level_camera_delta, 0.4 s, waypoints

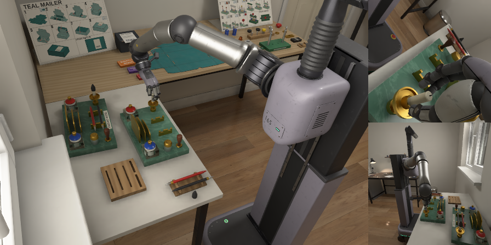R -87 753 1037, 1 100 0, 54 -1 -84, 23, tips 13 22 105, 20 58 106, 5 56 105, -8 34 54. Base. Camera 854, 4 65 76, 100 -6 0

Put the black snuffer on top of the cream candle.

R500477500500499500499t500501499i500500499m500501500r500500501 B500500500
